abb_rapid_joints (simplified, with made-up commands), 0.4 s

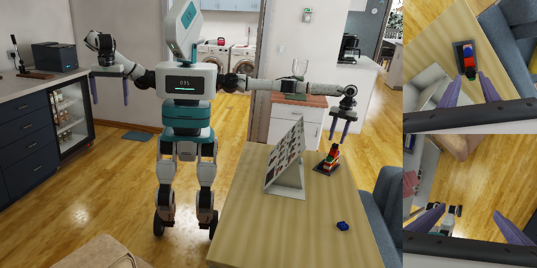R joints -21 135 40 97 -48 94 -147, 407 -303 393, 0 0 -100, 0 -100 0, 128. L joints 36 89 -25 24 -91 96 -104, 211 805 176, 13 -10 -99, 63 78 0, 46. Torso joints 348. Base. Camera 1628 164 812, -91 -4 -41, -6 100 3
T_ROB_R: MoveAbsJ [-21.2,135.0,39.9,97.1,-47.7,93.6,-147.4], v10, fine, tool0;
T_ROB_R: g_MoveTo 128.0;
T_ROB_L: MoveAbsJ [36.4,89.3,-25.0,24.4,-91.4,96.4,-103.6], v10, fine, tool0;
T_ROB_L: g_MoveTo 46.3;
Set_torso [348.0];
Set_base [0.0,0.0,0.0];

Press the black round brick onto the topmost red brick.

T_ROB_L: MoveAbsJ [25.0,99.8,-42.1,34.9,-61.5,89.8,-100.0], v200, fine, tool0;
Set_base [0.1,0.0,0.0];
